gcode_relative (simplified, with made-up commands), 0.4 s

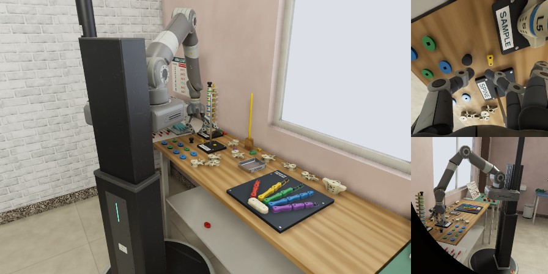R 586 151 83, 0 -4 -100, 68 -73 3, 22, tips 0 -24 176, 30 118 163, 0 21 178, -30 124 157. Base. Camera -665 -705 644, 78 50 -37, 54 -84 0

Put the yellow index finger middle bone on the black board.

G91 G1 X24.2 Y-19.1 Z-34.2 A1.5 B0.5 C1.4 S22.1
M100 (index) 0.0 3.1 -2.2
